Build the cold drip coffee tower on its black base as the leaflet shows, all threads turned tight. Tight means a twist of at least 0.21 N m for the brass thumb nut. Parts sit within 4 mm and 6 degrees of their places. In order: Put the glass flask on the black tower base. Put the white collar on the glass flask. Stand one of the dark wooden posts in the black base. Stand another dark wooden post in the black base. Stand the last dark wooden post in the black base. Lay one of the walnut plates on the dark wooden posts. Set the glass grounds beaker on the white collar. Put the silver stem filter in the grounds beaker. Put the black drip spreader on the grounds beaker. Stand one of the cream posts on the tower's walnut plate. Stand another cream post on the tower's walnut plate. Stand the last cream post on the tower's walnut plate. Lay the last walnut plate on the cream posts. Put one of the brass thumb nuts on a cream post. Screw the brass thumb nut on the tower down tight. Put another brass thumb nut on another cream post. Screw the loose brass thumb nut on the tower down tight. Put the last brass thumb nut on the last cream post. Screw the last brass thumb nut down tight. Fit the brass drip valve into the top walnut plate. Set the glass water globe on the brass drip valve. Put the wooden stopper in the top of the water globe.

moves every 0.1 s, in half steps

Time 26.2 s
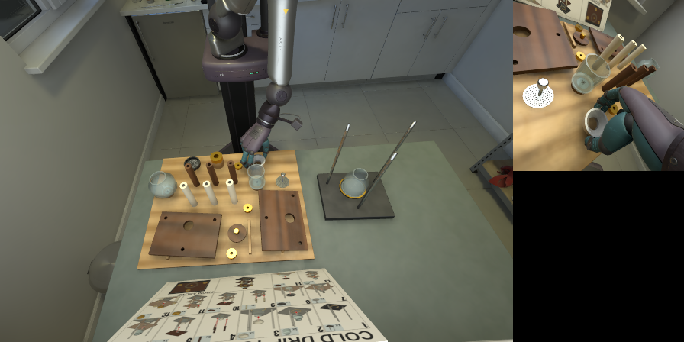C554 R494657376500600500426500433050t515513625i524578625m506579625r490541565l478539559e517524432

Rt500504500i500495500m500495500
Rt500499500i500501500m500495500
Rt500500499i500501500m501500500
Rt501507499i499497500m500498499
Rt501515498i499493499m500496498r500500497l501500497
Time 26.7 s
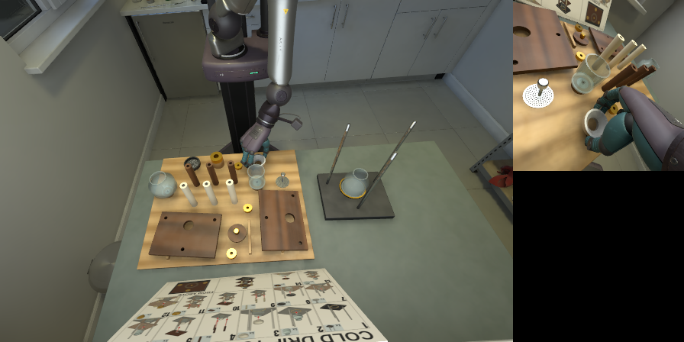C554 R494657376500600500426500433048t515513624i524576625m506577625r490541565l478539559e517524432

Rt501518498i499491499m500492498
R499490501r500500497
R499474501t501517498i499490499m500491499r500500497l501500498
R499454501l500500498
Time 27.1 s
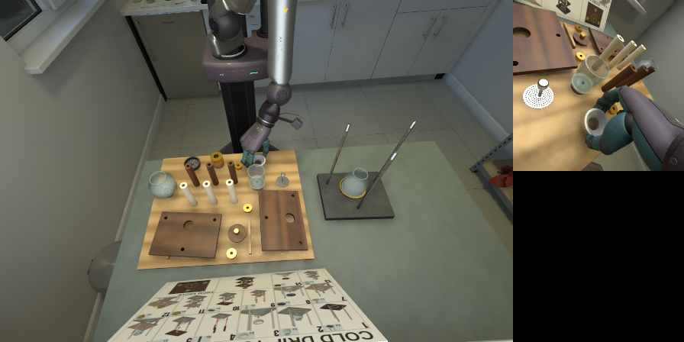C554 R494656376500600500426500433045t515516624i524575625m506576625r490541562l479539556e516523432

R497436503r500500497l500500498
R497432503t501518497i499491498r500500497l500500498
R497442503
R497460503r499501498l500501498
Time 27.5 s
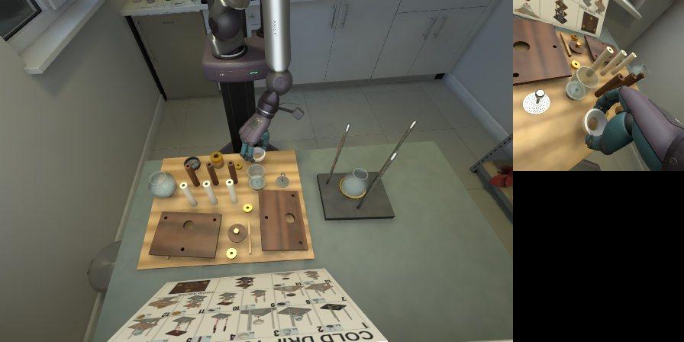C554 R494647376500600500426500433045t515515624i524575625m506576625r491541559l479539554e509516437

hold
R499490501
Rr500501499l500501499
hold
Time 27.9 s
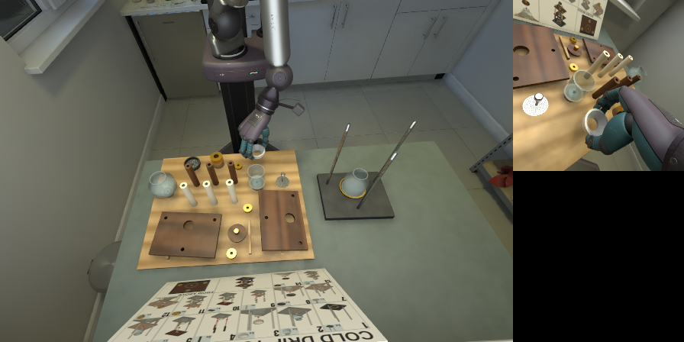C554 R494643376500600500426500433045t515515624i524575625m506576625r490542557l478541551e507514438

hold
R499472501
R499444501
R503404500
R510378499500498500500
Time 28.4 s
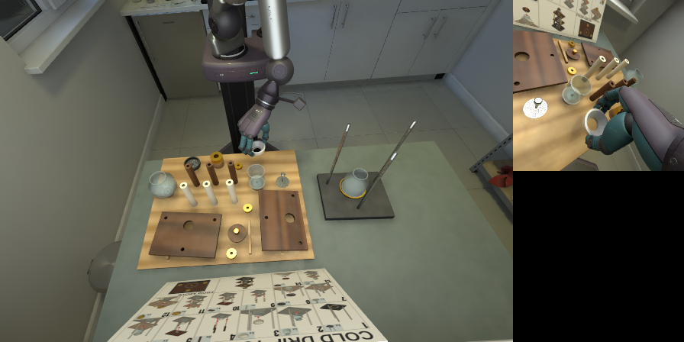C554 R495637376500600500426500433045t515515624i524575625m506576625r490542557l478541551e502510442

R523362492500496500500
R540360486500492500500
R559366478500488500500
R576374472500484500500
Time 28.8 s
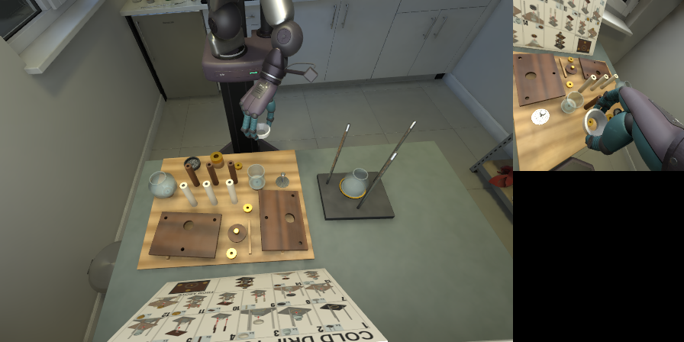C554 R500615374500600500428500431045t515515624i524575625m506576625r490542557l478541551e491502453

R592388465500482500500
R603400459500478500500
R613410455500476500500
R616416452500476500500
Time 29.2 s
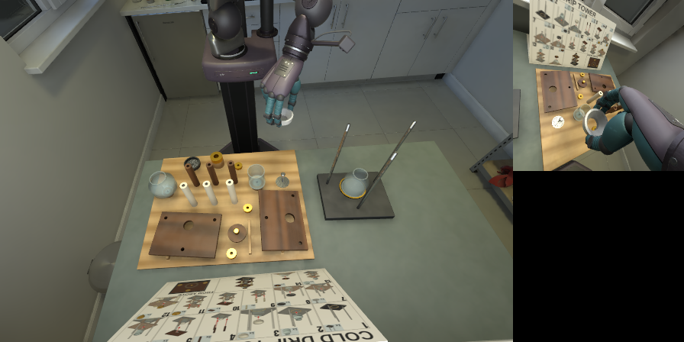C554 R516599367500600500436500423045t515515624i524575625m506576625r490542557l478541551e490502455

R619420452500476500500
R619424452500476500500
R622432452499474499500
R625440450497474500500
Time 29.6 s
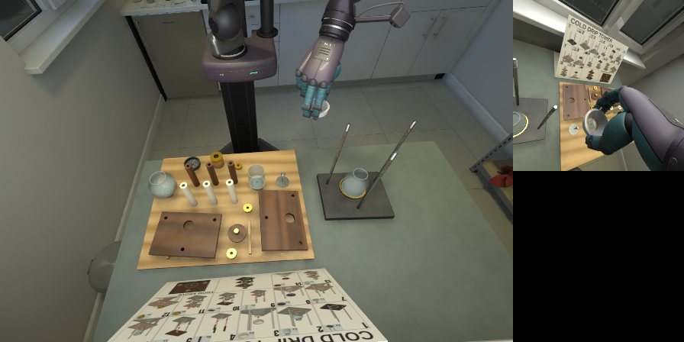C554 R535587359499600500447500415045t515515624i524575625m506576625r490542557l478541551e496505450

R629460448497474500500
R629484448499474499500
R620522454500474500500e561558437
R606556459499478499500
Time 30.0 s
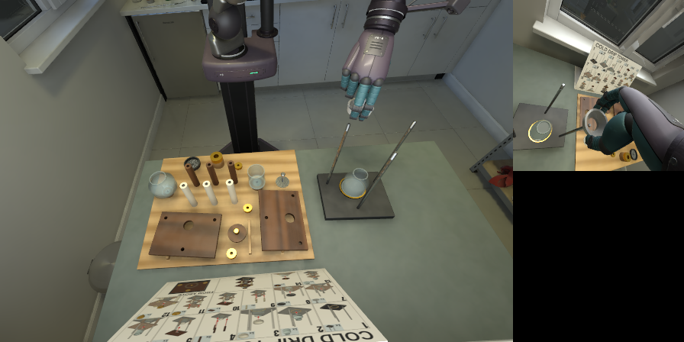C554 R556583351499600500459499409045t515515624i524575625m506576625r490542557l478541551e505512441

R581588468499482499500
R561608476499488499500
R540622486499492499500
R524626493499494499500
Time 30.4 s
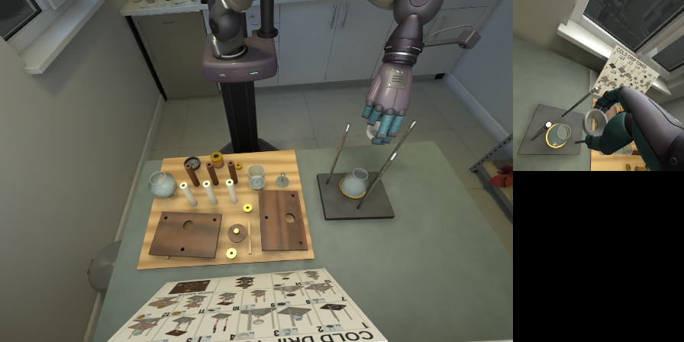C554 R567598346499600499467499406045t515515624i524575625m506576625r490542557l478541551e514521434

R510630496
R503628500
R499624501
R499612501
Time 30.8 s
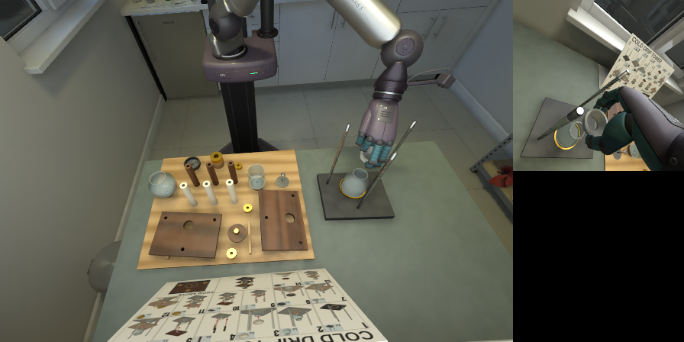C554 R569616345499600499468499405045t515515624i524575625m506576625r490542557l478541551e520528430

R497590503
R497562503
R497534503
hold
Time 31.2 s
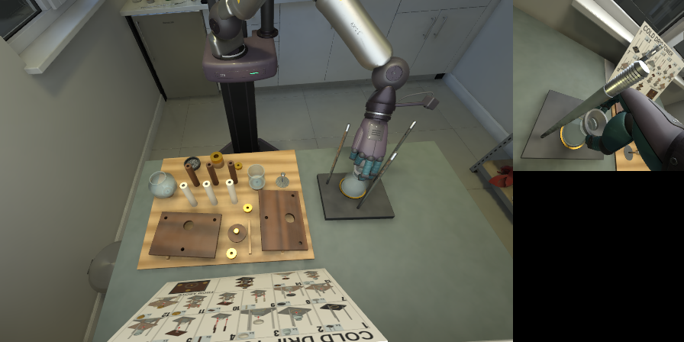C554 R569631345500600499469499405045t515515624i524575625m506576625r490542557l478541551e523533428

Ri500492499m499491497r500501499
hold
hold
R497502503
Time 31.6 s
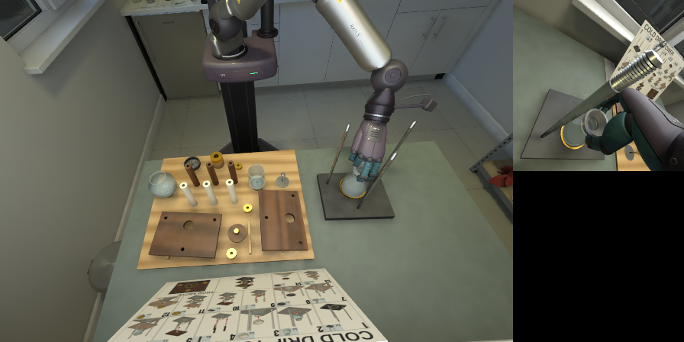C554 R569632345500600499469499405045t515515624i524575625m506575625r490543556l478541551e524533428

R497506503
R497512503
R499514501e501510490
R499516501
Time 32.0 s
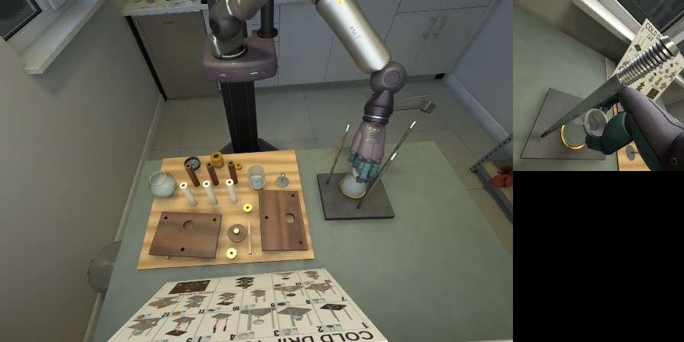C554 R569634345499600499469499405045t515515624i524575625m506575625r490543556l478541551e524534428

R499514501
R497510503
R497504503
hold
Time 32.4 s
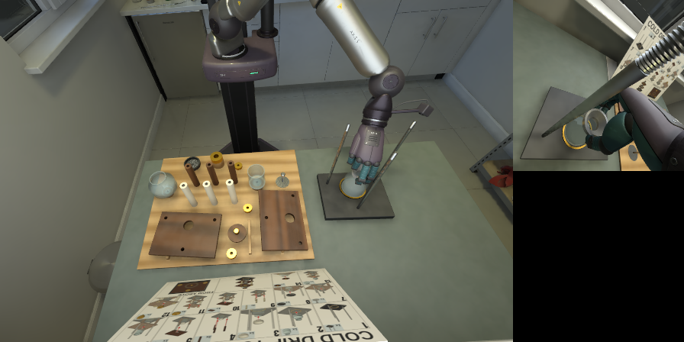C554 R569636345500600499469499405045t515515624i524575625m506575625r490543556l478541551e524535427

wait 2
Rt501513498i499494499m500494498
Rt500505500i500498500m500498500
Rt500499500i500501500m500501500
Rt500497500i500503500m500503500
Rt500495500i500505500m500505500
Rt500492500i500509500m500508500r500500503l500499502
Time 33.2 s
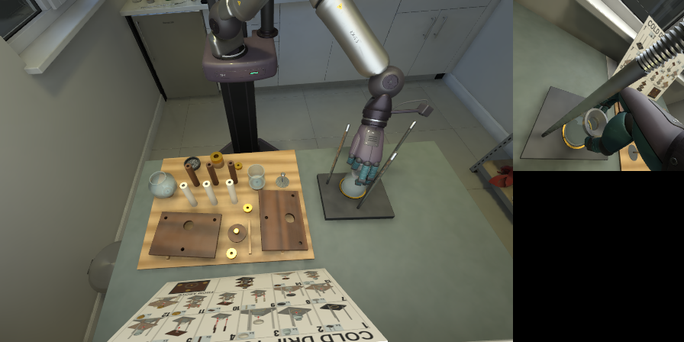C554 R569636345500600499468499405054t515511624i524579625m506580625r490543556l478541551e524535427

Rt500496500r500499504l501498505
Ri499504500r500498507l500499504
Rt500501500r500499504
R499496501r500501503l500500502
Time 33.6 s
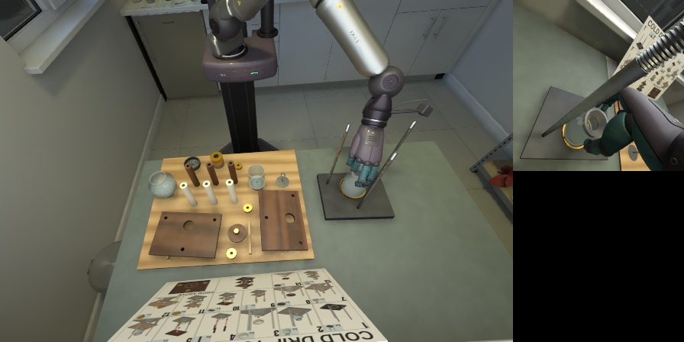C554 R569636345500600499469499405062t515508624i524585625m506585625r490541562l478540556e524535427

R499490501r500500502
R499470501m501500500
R497442503r500499502l500500502
R497404503
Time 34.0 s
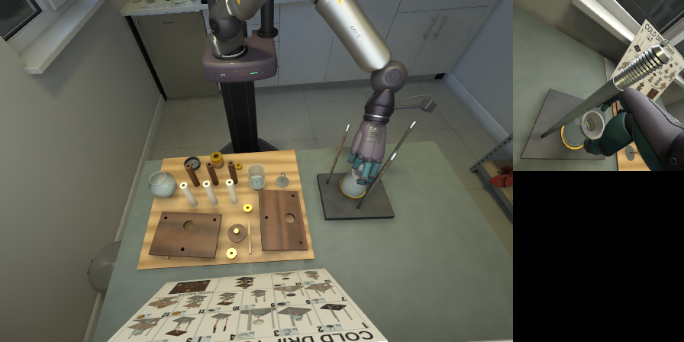C554 R569631345500600499469499405062t515508624i524585625m507585625r490541565l478540558e523533428

R497374503
R494354503l501500501
R487346504500502500500r500500501
R475346506500504500500
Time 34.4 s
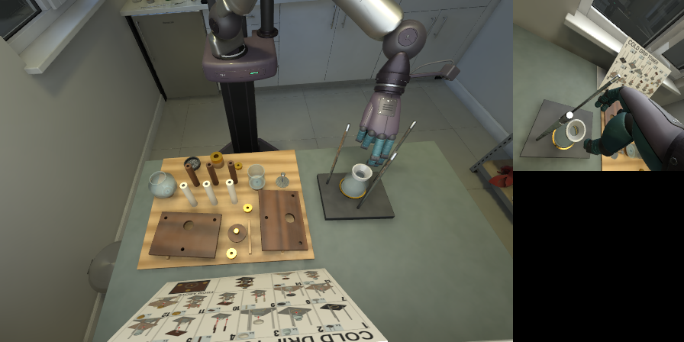C554 R568609345500600499468499405062t515508624i524585625m507585625r490541566l479540559e517525432

R460352508500506500500
R432368511500510500500
R407388514500514500500
R380428518501518501500
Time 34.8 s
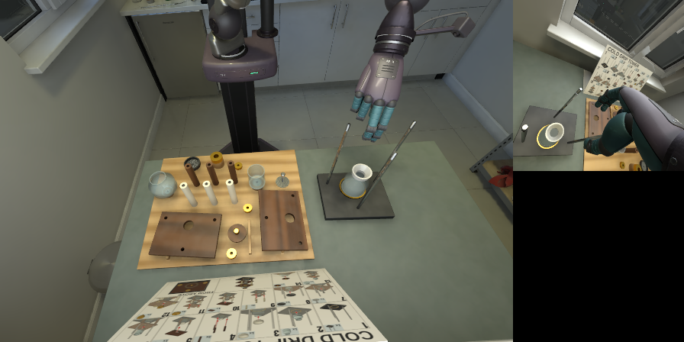C554 R560590346500600498464498407062t515508624i524585625m507585625r490541566l479540559e509516437

R363466521501522501500e431450538
R353506522501524501500
R353532522500524500500
R357554521501522499500
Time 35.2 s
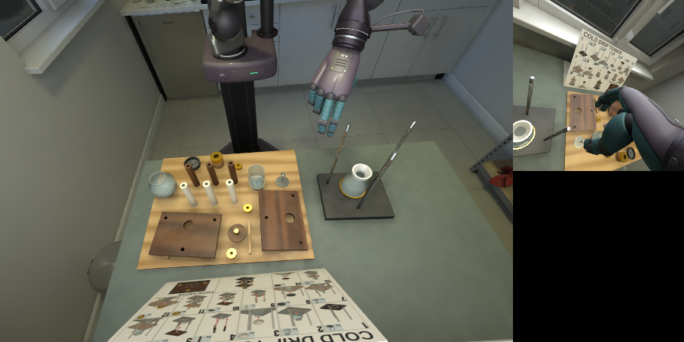C554 R536589350499600499451499413062t515508624i524585625m507585625r490541566l479540559e499508443

R360566521501522499500
R364572522500522500500
R364574522500522500500
R367576522500522500500
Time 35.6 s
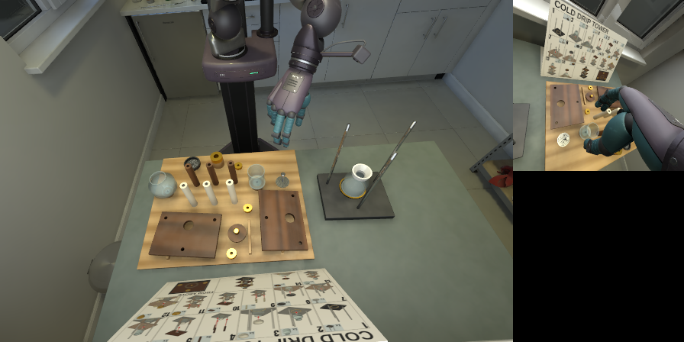C554 R514600353500600499441499419062t515508624i524585625m507585625r490541566l479540559e493505446

R366576521500522500500
R366576521500520500500
R366576521500520500500
R368576521500520500500
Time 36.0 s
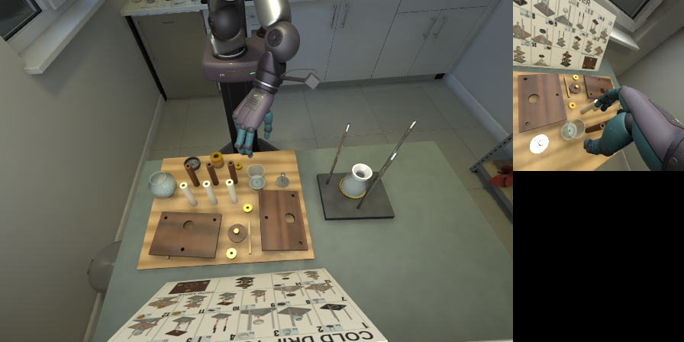C554 R493613355500600499433500426062t515508624i524585625m507585625r490541566l479540559e491505445

R374572518500520500500
R392564517500518500500
R415554514500514500500
R446546511
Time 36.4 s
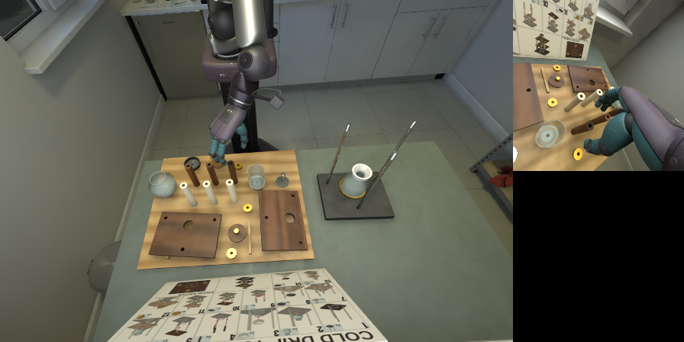C554 R477623358500600500426500433062t515508624i523585625m507585625r490541566l479540559e491507440

R470538507
R487526504
hold
hold
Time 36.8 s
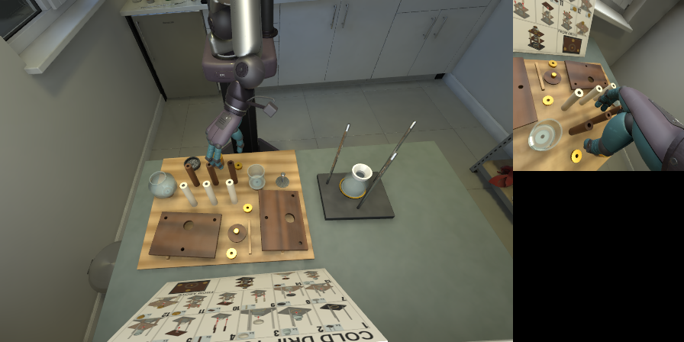C554 R475627358500600500425500433062t515508624i524585625m507585625r490541566l479540559e493509437

hold
hold
R499516501t500512500i500488500m500488500
R499532501
R499550501t500511500i500489500m500489500
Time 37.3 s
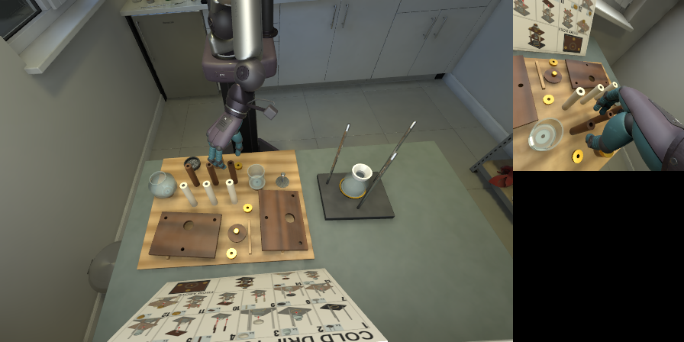C554 R475630358500600500425500433041t515518625i524575626m507574625r490541566l479540559e494510436

R499556501t500503500e524530462
R499550501t500503500e523528466
R500538503i500498500m500498500
R499524504t500508499i500496499m499496499r500500498l500500499
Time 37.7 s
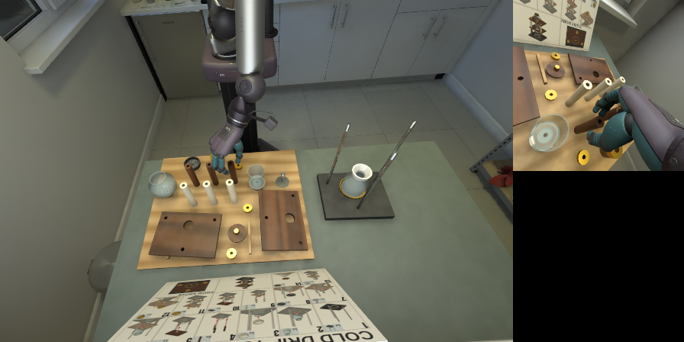C554 R475637358500600500425500433034t515521625i524571626m507571625r490541566l479540559e498514431

Rt500501500i500501500m500501500r500499500l500499500
R497504503i500502500m500502500
Rr500500501l500500501
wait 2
Rt501509500i498497500m498496501
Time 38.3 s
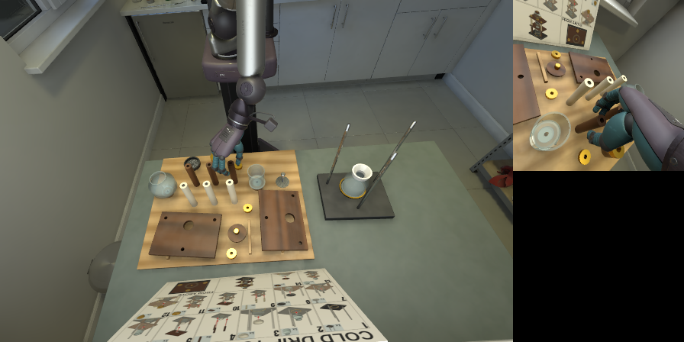C554 R475639358500600500425500433034t515523625i524572625m506571625r490540566l479539560e499515430

hold
Rt501508500i499497501
Ri500497501m499496501
Ri500497500m499496500
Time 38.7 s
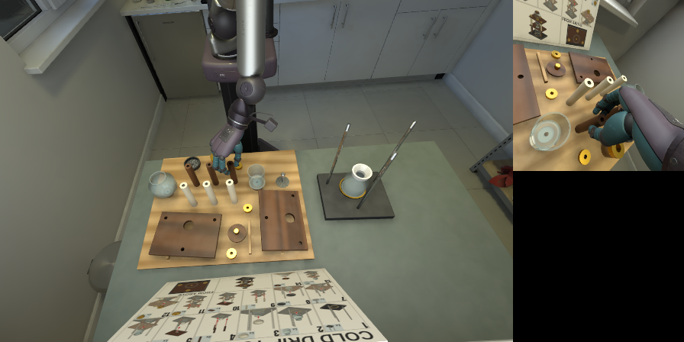C554 R475639358500600500425500433020t516532625i522568626m504567626r490540566l479539560e499515430

Ri500497500m500495500
Ri499497500m500495499
Ri499497500m500495499
Ri500496500m500494499
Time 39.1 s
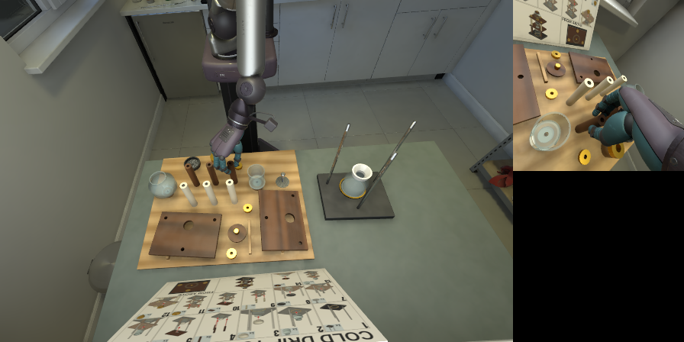C554 R475639358500600500425500433016t516532625i521564626m504562626r490540566l479539560e499515430

Rt499502499i500495499m500494498
Rt499504498i500495499m500494497
Rm501493497
Rt499507498i500497500m501493497
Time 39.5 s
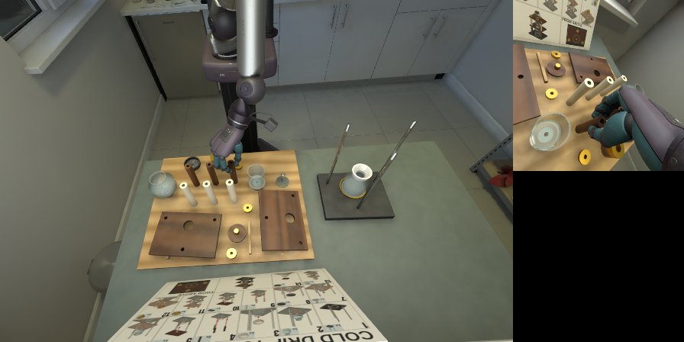C554 R475639358500600500425500433013t516530624i521559626m504558625r490540566l479539560e499515430

Rt499509498i500497499
R499490501
R499474501
R499458501
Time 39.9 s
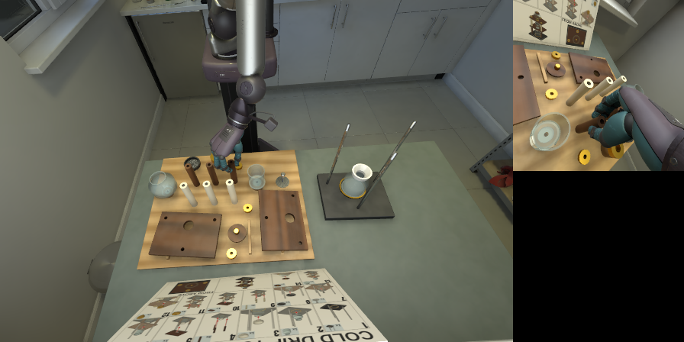C554 R475638358500600500425500433013t516531625i521559625m504558625r490540566l479539560e498515431

R497446503
R497438503
R497430503
R499432501
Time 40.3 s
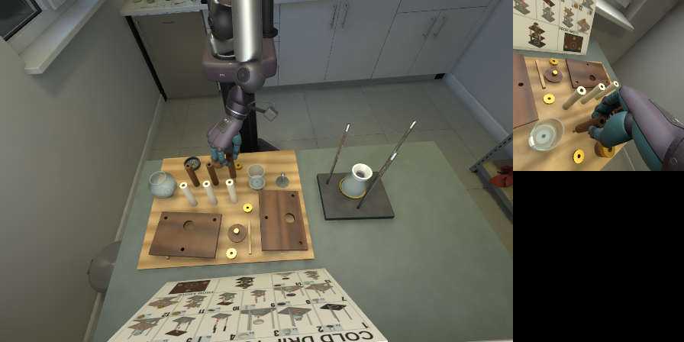C554 R475629358500600499425500433013t516531625i521559625m504558625r490540566l479539560e493510436

R499442501
R499460501
hold
hold
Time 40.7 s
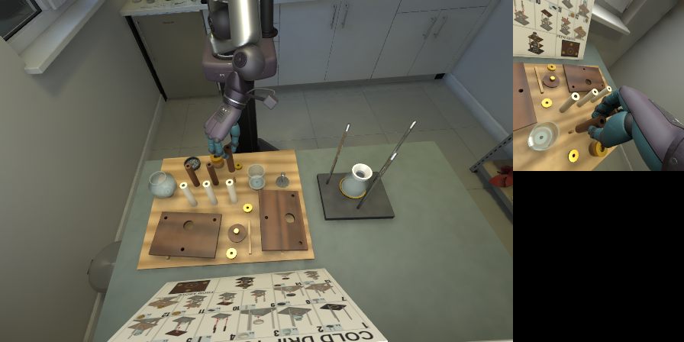C554 R475622358500600500425500433013t516531625i521559625m504558625r490540566l479539560e490507441

hold
hold
R497474503
R497446503
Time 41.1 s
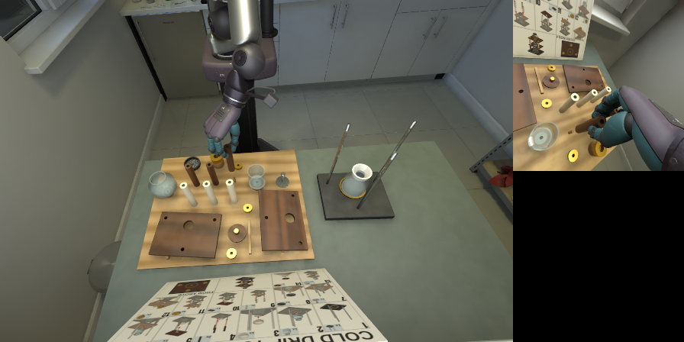C554 R475620358500600500425500433013t516531625i521559625m504558625r490540566l479539560e489506441

R499408501
R500384503
R504366501
R513358501501498499500
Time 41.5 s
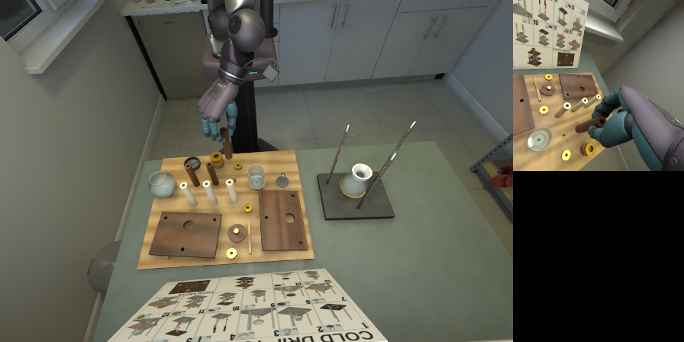C554 R475602358500600499425499433013t516531625i521559625m504558625r490540566l479539560e484502450

R524356502501496499500
R537360500501494499500
R554366500500490500500
R569376499500486500500
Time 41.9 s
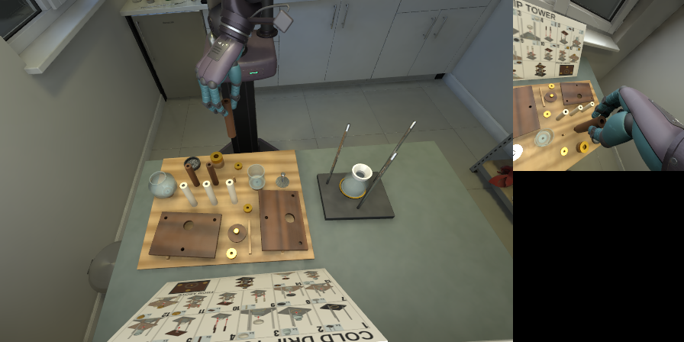C554 R482580357500600500428500431013t516531625i521559625m504558625r490540566l479539560e480499460

R589388496501482501500
R606404496503480500500
R620424493501478499500
R629442493501478499500
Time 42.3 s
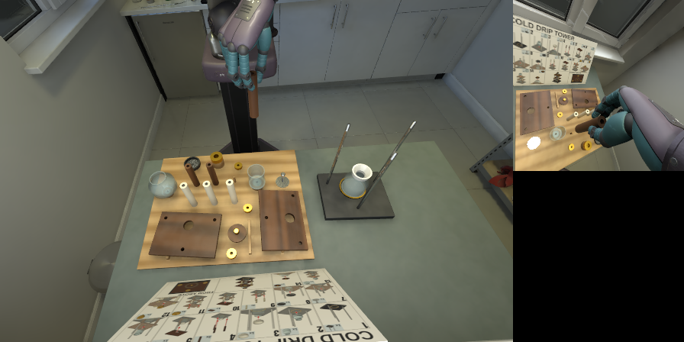C554 R498565356500600501436500423013t516531625i521559625m504558625r490540566l479539560e480499461

R636460492500476500500
R640474493500476500500
R643486493500474500500
R643496493501474499500
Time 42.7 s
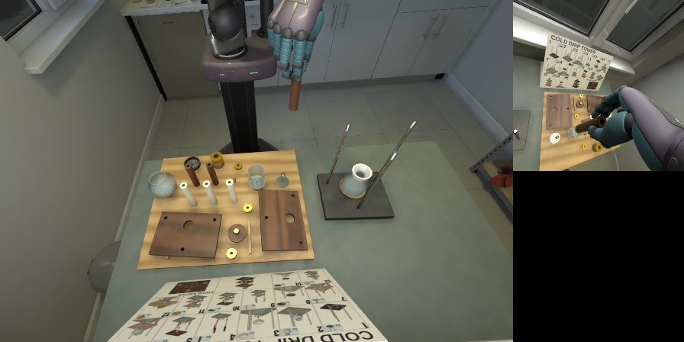C554 R521561355500600501447501415013t516531625i521559625m504558625r490540566l479539560e486501456

R643502493501474499500
R643504493500474497500
R643506493500474497500
R641504492499474499500
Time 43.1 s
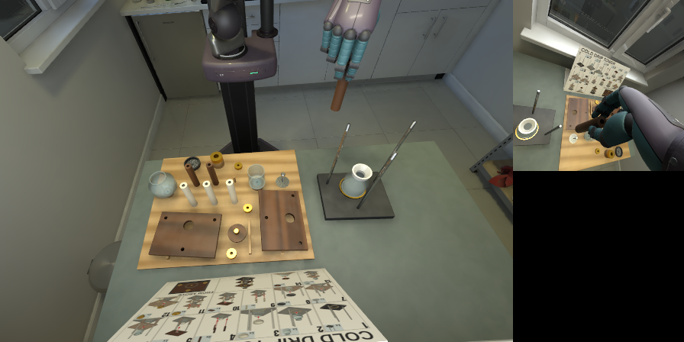C554 R541562353500600502458501409013t516531625i521559625m504558625r490540566l479539560e494505448

R643506493500474500500
R643506493500474500500
R643506493501474499500
R641506492500474497500
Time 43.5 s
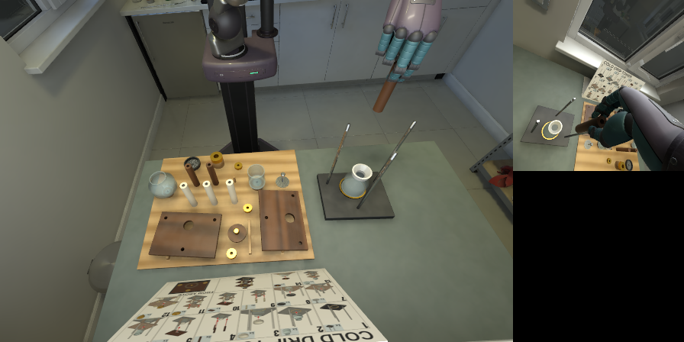C554 R567563352499600502473502404013t516531625i521559625m504558625r490540566l479539560e506512441

R630504492500476497500
R616506495499478499500
R588512498500484500500
R558522499500490500500
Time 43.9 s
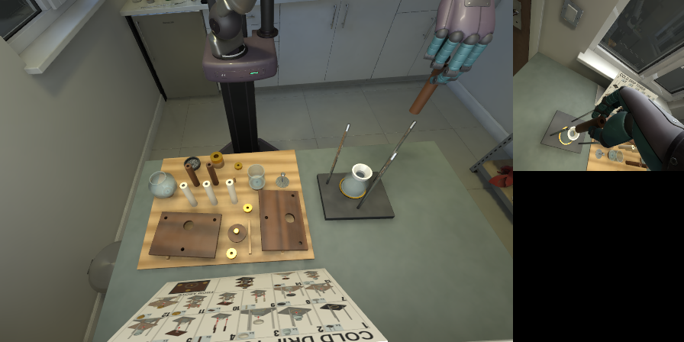C554 R585565350499600502484502401013t516531625i521559625m504558625r490540566l479539560e518524434

R531528500
R511530503
R503522503500498497500
R497512503
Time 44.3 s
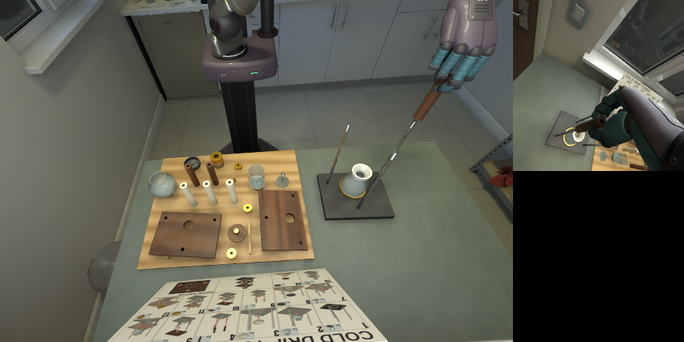C554 R588569350500600502485502401013t516531625i521559625m504558625r490540566l479539560e521526433

hold
hold
hold
R497502503
R497508503
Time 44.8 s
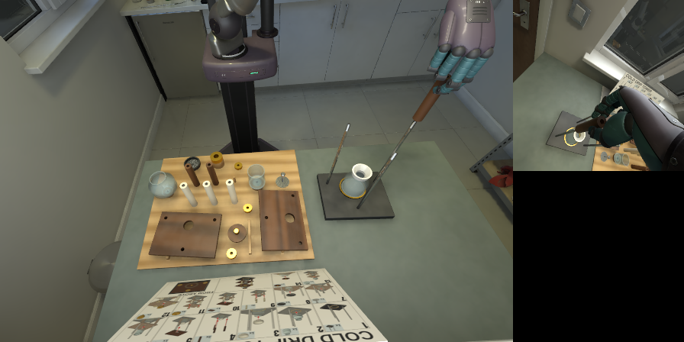C554 R588570350500600502486503401013t516531625i521559625m504558625r490540566l479539560e520526433

R497512503
R497516503
R497518503
R497522503
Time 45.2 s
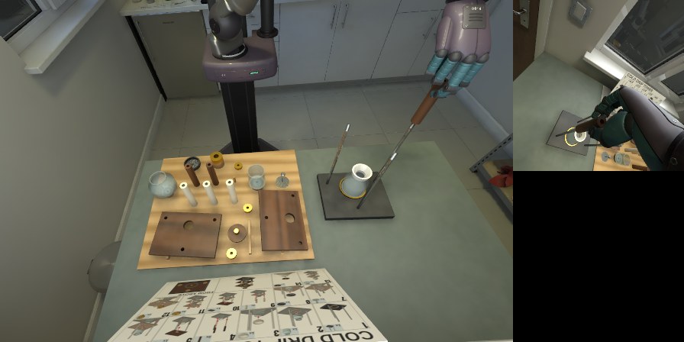C554 R588572350500600503486503401013t516531625i521559625m504558625r490540566l479539560e520526433

R497522503
R497522503
R497520503
R499518501
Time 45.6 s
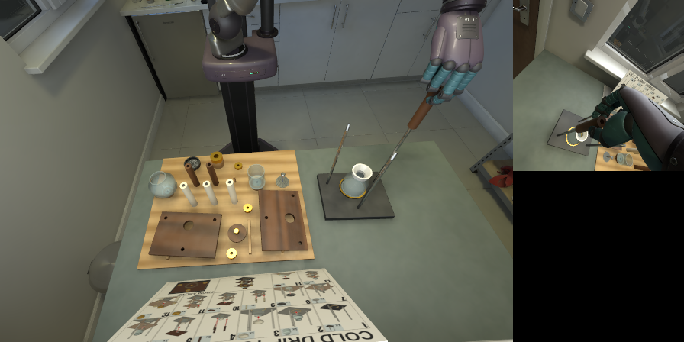C554 R588576350500600503486503401013t516531625i521559625m504558625r490540566l479539560e520525433

R497512503
hold
R497506503
hold
